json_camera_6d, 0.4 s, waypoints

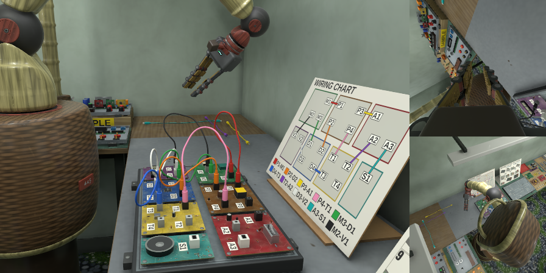R -36 -158 1078, -64 59 49, 52 80 -30, 25. Base. Camera 1160, 1 -97 -26
{"arm": {"position": [-0.036, -0.158, 1.078], "rotation": [0.568, -0.057, 0.821, 0.515, 0.803, -0.300], "gripper": 0.025}, "base": [0.000, 0.000, 0.000]}

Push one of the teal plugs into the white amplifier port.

{"arm": {"position": [-0.077, -0.163, 1.187], "rotation": [0.150, -0.388, 0.909, 0.754, 0.640, 0.149], "gripper": 0.025}, "base": [0.000, 0.000, 0.000]}
